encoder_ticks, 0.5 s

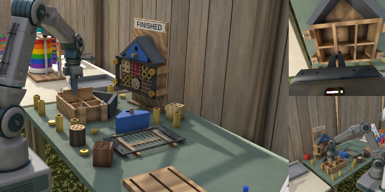R joints -24 18 11 104 -4 58 43, 450 260 104, 0 0 -100, -9 -100 0, 7. Torso joints 361. Base. Camera -269 -1219 597, 58 76 -30, 80 -60 3
1771,2253,2176,3236,2000,2706,2532,7,361,0,0,2048

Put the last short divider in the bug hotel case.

1770,2261,2175,3249,1997,2685,2535,0,361,0,0,2048
